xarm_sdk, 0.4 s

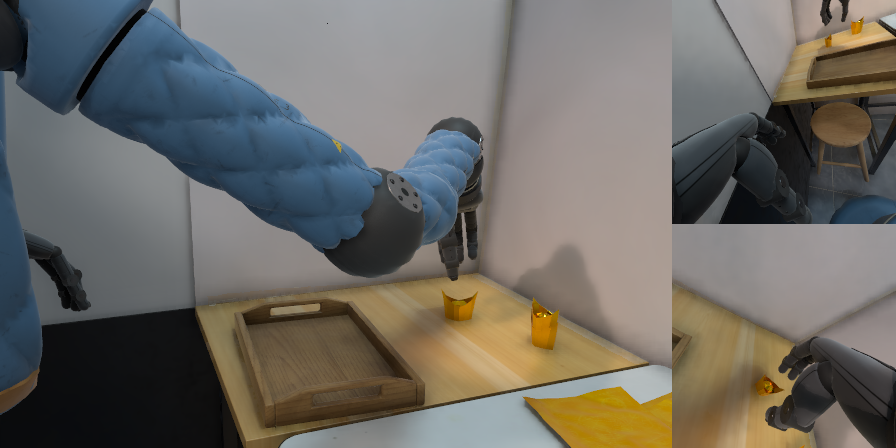R 654 -410 857, 10 -11 -99, 96 28 7, 51, tips 17 13 123, 27 80 125, 6 81 125, -16 81 121. L 314 74 818, -11 -22 -97, -98 19 7, 96, tips 17 13 122, 29 -106 123, 6 -107 125, -18 -107 121. Camera -230 -631 1123, 88 41 -23, 43 -90 0
right.set_servo_cartesian([653.6, -409.9, 857.4, 176.2, 7.6, 106.1])
right.set_gripper_position(454)
right.move_thumb(17.0, 12.9, 123.4)
right.move_index(26.6, 80.4, 124.7)
right.move_middle(5.6, 80.9, 124.7)
right.move_ring(-15.6, 81.1, 121.0)
left.set_servo_cartesian([313.6, 73.6, 817.7, 175.7, -13.5, -100.1])
left.set_gripper_position(850)
left.move_thumb(16.9, 12.6, 122.0)
left.move_index(29.1, -106.0, 123.5)
left.move_middle(5.6, -106.9, 124.6)
left.move_ring(-18.0, -107.0, 121.0)

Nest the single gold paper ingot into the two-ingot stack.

right.set_servo_cartesian([653.4, -410.5, 834.8, 176.2, 7.6, 106.1])
right.set_gripper_position(455)
right.move_thumb(16.3, 12.7, 123.7)
right.move_index(26.6, 80.4, 124.3)
right.move_middle(5.6, 80.8, 124.3)
right.move_ring(-16.1, 80.8, 121.0)
left.set_servo_cartesian([313.6, 73.7, 793.5, 175.9, -13.3, -100.2])
